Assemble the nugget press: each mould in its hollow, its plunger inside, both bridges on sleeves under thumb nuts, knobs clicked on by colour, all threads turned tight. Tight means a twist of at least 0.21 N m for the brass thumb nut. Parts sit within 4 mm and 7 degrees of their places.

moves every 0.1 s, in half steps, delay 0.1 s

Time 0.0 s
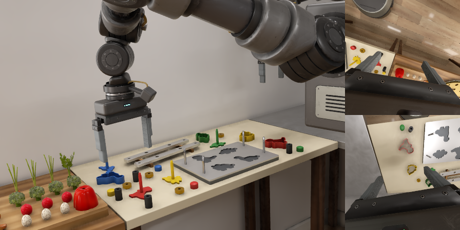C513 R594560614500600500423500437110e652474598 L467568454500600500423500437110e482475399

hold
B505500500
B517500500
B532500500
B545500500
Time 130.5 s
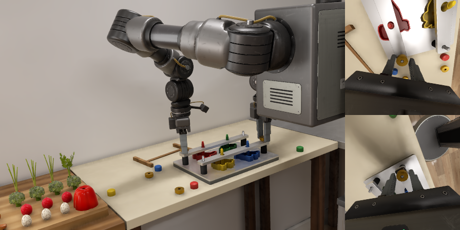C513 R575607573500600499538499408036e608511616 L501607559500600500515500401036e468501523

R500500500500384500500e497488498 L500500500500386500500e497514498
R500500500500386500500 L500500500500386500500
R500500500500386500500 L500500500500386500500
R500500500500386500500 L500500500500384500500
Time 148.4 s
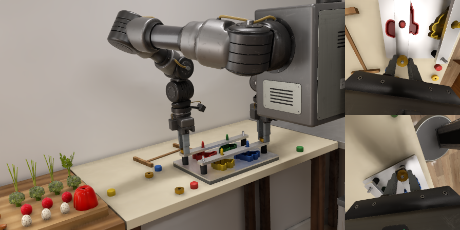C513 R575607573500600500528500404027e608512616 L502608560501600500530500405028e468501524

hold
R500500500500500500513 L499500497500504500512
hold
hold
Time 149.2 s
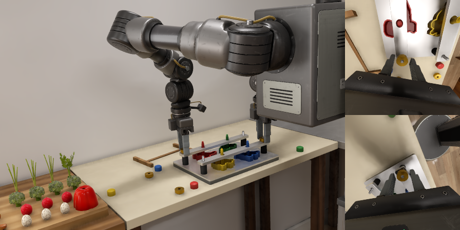C513 R575607573500600500526500404040e608512616 L501608559501600500527500404040e468501523

R501478498 L500474500
R505468508 L492466498499496502507
R512462523 L479472492499490502500
R519460542 L464490486500482500500
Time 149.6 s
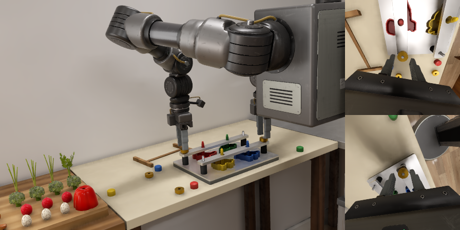C513 R575603575500600500526500404040e609508617 L500602559500600500529500404040e467498522

R527460560 L447510480500474500500
R535462577 L429526474500470500500e457528446
R546462595 L415538467500468500500e452548436
R548464599 L412544464500468500500
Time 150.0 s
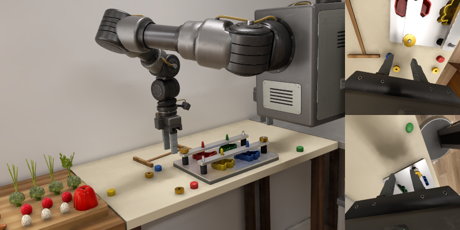C513 R582594589500600500526500404040e623501621 L487605554500600500547500412047e461500514

R541468587 L422544470502468501500e467546445
R533478569 L439540477502470501500e476546455
R524490549 L455534482500478500500e485536470
R515498533 L471524487500486500500
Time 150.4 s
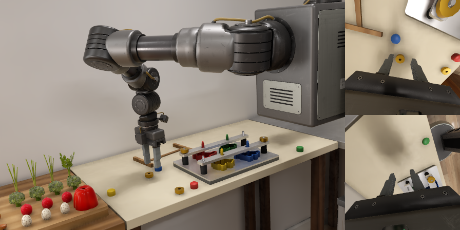C513 R590588606500600500526500404040e642496624 L472614548500600500565500424047e453510502

L489510496
hold
hold
hold
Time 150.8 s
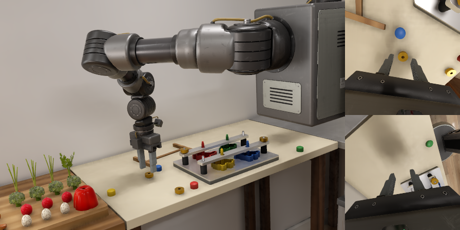C513 R592588609500600500526500404040e646496625 L469617547500600500568500427047e452513500

hold
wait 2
L502512501
L502524501500498500500
L501528498
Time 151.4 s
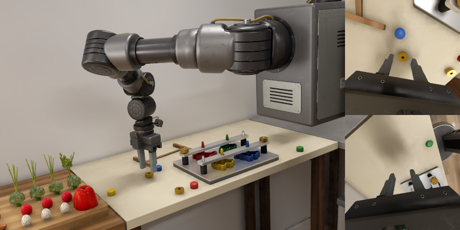C513 R592588609500600500526500404040e646496625 L470617547500600501568500427047e452513500

L500524500500500500471
L501514498
L500504500
hold
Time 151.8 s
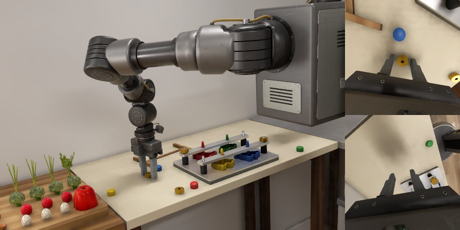C513 R592588609500600500526500404040e646496625 L470623547500600500569500427036e453517501

hold
hold
hold
hold
R507496500 L510476503500490500500
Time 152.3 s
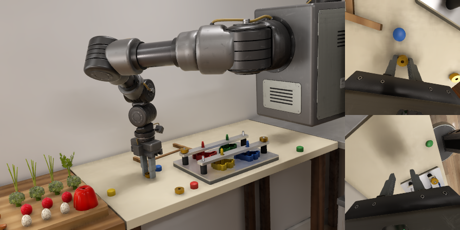C513 R592588609500600500526500404040e645496625 L470623547500600500569500427027e453517501

R515492498 L520450510500482500500
R529498494 L537434520499472502500
R541512490 L557430529500464500500
R551530489 L579432540500460500500
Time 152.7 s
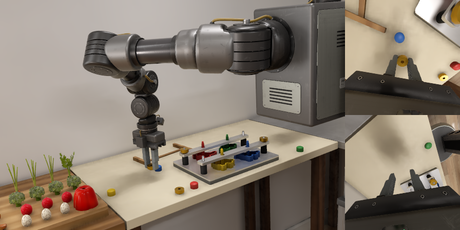C513 R595587608500600500526500404040e649496625 L474614550500600501577500437027e453512502

R557544490e545526503 L595438548498460499500
R555552491 L609454556498460499500
R547552491 L617470561500458500500e564484592
R533544492 L621482563500458500500e577490597
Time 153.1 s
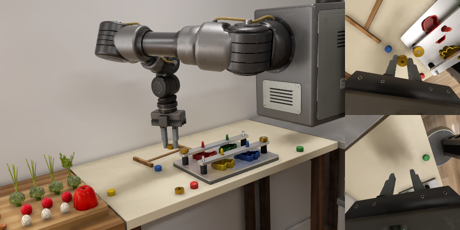C513 R606596606500600500526500404040e657501625 L493601560500600501592500462027e461507515

R520532493 L621488563500460500500e590482596
R508516498 L620494560500460500500e597486591
L619496562500458500500
L621496563501458498500e606502575
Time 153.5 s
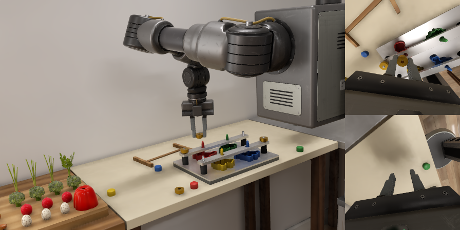C513 R611603604500600500526500404040e661507625 L519598573499600500600501491027e479503535

L621498563500458500500e613494568
L612496558500460500500e609502556
L602498552502460501500e600512544
L584500543503460499500e584514532
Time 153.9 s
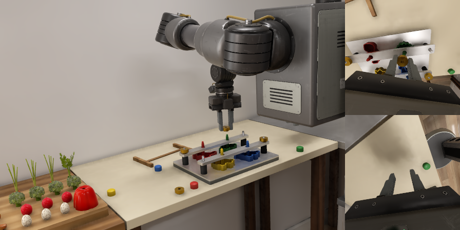C513 R611603604500600500526500404040e661507625 L545598586500600499598500522027e503504550

L565502532501460498500
L543506521501468498500
L525510513502478501500
L510508506502488501500
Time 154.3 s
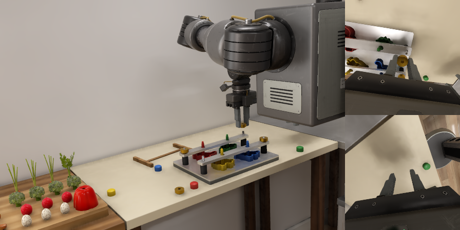C513 R611603604500600500526500404040e661507625 L560598593500600500588500548027e518507555

L503504502500496500500
hold
L498498499
R501500498
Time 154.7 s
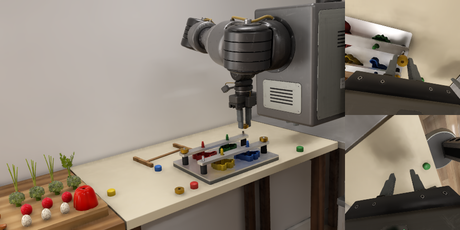C513 R611603604500600500526500404040e661507625 L561600594500600500585500553027e520509556

hold
hold
hold
hold
L496504507
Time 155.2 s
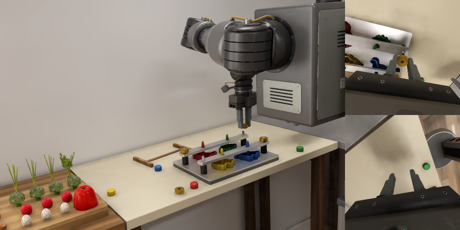C513 R611603604500600500526500404040e661507625 L561599594500600500585500553027e520508556

L493508512
L494512510
L497514505
L499516502
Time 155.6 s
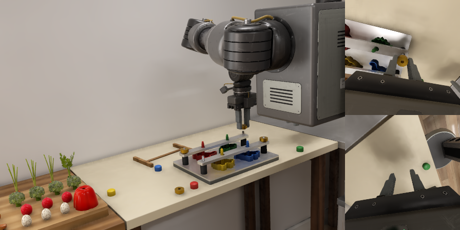C513 R611603604500600500526500404040e661507625 L560601596500600500585500553027e521510556

L500516500
L500510500
hold
hold
